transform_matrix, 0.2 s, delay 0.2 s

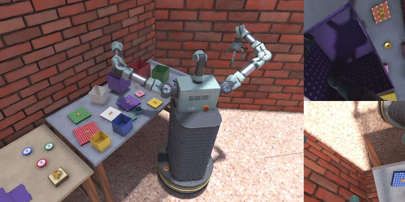R 399 -419 1126, 0 0 -100, 0 100 0, 142, tips 0 -82 147, 71 41 147, -71 41 147. L 462 567 1008, 0 -1 -100, 80 -60 1, 103, tips 0 -34 130, 63 -36 150, -63 -36 150. Base. Camera -1078 407 1936, 76 -6 -64, -8 -100 -1
right matrix: -1.000 0.000 -0.003 0.399 0.000 1.000 0.000 -0.419 0.003 0.000 -1.000 1.126; gripper: 0.142; thumb: 0.000 -0.082 0.147; index: 0.071 0.041 0.147; middle: -0.071 0.041 0.147
left matrix: 0.600 0.800 0.003 0.462 0.800 -0.600 -0.007 0.567 -0.004 0.006 -1.000 1.008; gripper: 0.103; thumb: 0.000 -0.034 0.130; index: 0.063 -0.036 0.150; middle: -0.063 -0.036 0.150
base: 0.000 0.000 0.000

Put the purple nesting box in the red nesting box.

right matrix: -1.000 0.000 -0.003 0.399 0.000 1.000 0.001 -0.419 0.003 0.001 -1.000 1.126
left matrix: 0.600 0.800 0.001 0.461 0.800 -0.600 -0.004 0.566 -0.003 0.003 -1.000 1.112; gripper: 0.125; index: 0.080 -0.039 0.144; middle: -0.079 -0.038 0.144
